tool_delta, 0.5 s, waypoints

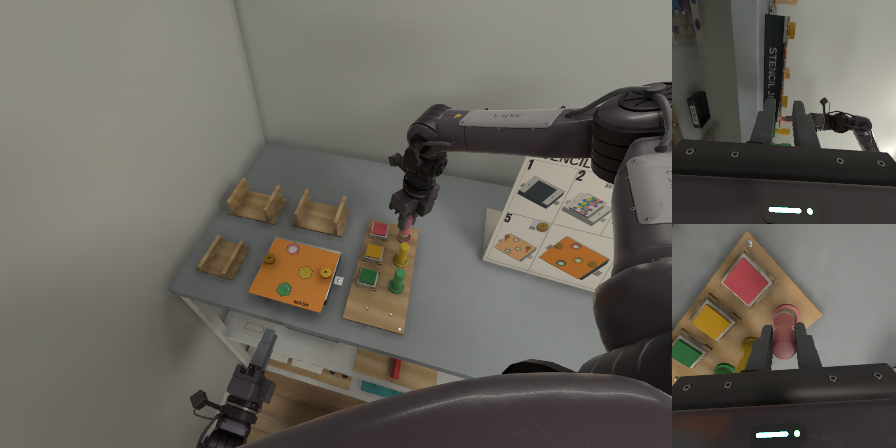R 181 620 484, 0 100 1, 82 0 57, 23. L -140 661 208, 27 -1 96, 0 -100 -1, 18. Base. Head -18 52. Camera 1554, 0 79 61, 100 0 0

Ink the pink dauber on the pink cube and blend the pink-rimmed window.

R550459498500500500492 L501500499500500500500 B500500500
